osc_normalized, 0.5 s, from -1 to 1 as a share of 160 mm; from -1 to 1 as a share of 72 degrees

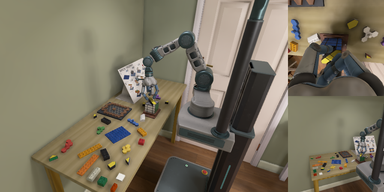R 422 -72 113, -17 12 -98, -70 -72 4, 34, tips 0 -26 158, -23 0 97, 0 26 158, 14 0 131. Base. Camera 29 944 701, 35 -81 -47, -91 -42 4

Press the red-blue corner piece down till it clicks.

[-0.106, -0.081, 0.049, 0.081, -0.082, 0.000, 0.58, 0.000, 0.000, 0.000, 0.000, 0.000, 0.000, 0.000, 0.000, 0.000, 0.000, 0.000, 0.000, 0.000, 0.000, 0.000]
